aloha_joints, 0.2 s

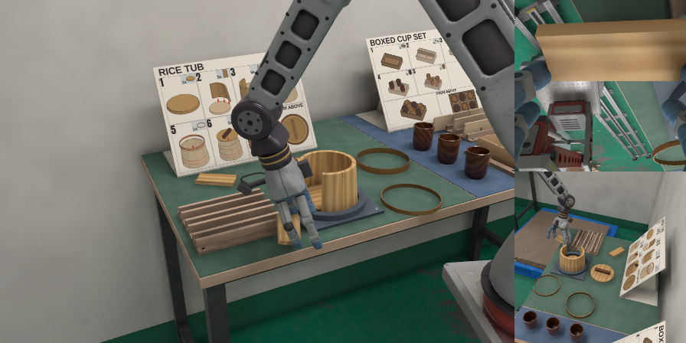R joints 32 30 118 -12 49 70, 624 -252 51, -32 1 -95, -5 -100 0, 95, tips 19 -43 145, 18 68 145, -18 61 147, -18 -61 147. Torso joints 360. Camera 723 543 562, -1 -90 -44, -100 4 -5
[0.562, 0.525, 2.062, -0.215, 0.855, 1.225, 0.75, 0.019, -0.043, 0.145, 0.018, 0.068, 0.145, -0.018, 0.061, 0.147, -0.018, -0.061, 0.147, 0.360]

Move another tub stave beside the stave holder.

[0.569, 0.558, 2.093, -0.171, 0.798, 1.275, 0.64, 0.019, -0.033, 0.143, 0.018, 0.053, 0.148, -0.018, 0.061, 0.147, -0.018, -0.061, 0.147, 0.360]
